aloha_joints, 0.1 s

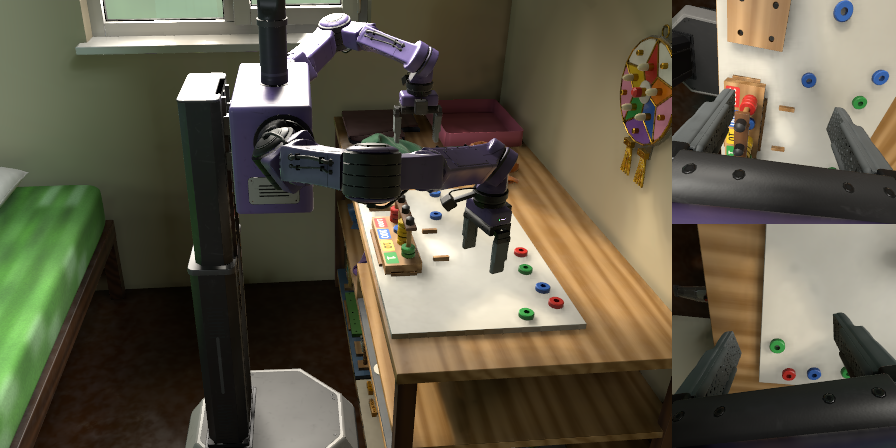R joints 124 60 51 110 -51 -90 50, 477 -286 182, 0 1 -100, -32 95 1, 94. L joints 120 62 69 123 -42 -106 3, 414 217 246, 0 0 -100, 100 3 0, 94. Torso joints 754. Base. Camera 101 -1481 920, 5 88 -48, 100 -6 0
[2.097, 1.075, 1.203, 2.149, -0.724, -1.845, 0.061, 1.00, 2.158, 1.052, 0.883, 1.918, -0.887, -1.576, 0.877, 1.00, 0.754, 0.000, 0.000, 0.000]

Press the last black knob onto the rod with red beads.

[2.109, 1.090, 1.201, 2.119, -0.708, -1.878, 0.035, 1.00, 2.158, 1.052, 0.883, 1.918, -0.886, -1.577, 0.877, 1.00, 0.754, 0.000, 0.000, 0.000]
